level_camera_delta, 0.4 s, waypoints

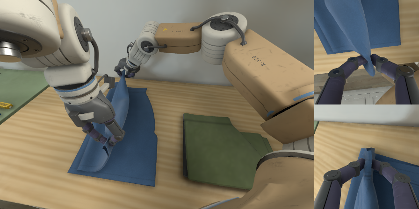R -176 340 580, -51 70 50, 85 49 19, 3, tips 0 -8 146, 0 11 146. L -124 284 170, 1 100 0, 97 -1 -23, 0, tips 0 12 145, 0 -4 146. Base. Head -31 43. Camera 1245, 0 69 73, 100 0 0

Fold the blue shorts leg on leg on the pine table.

R512512498500500500497t500516492i500477489 L515525490498496495501t500468480i500543464 B500500500
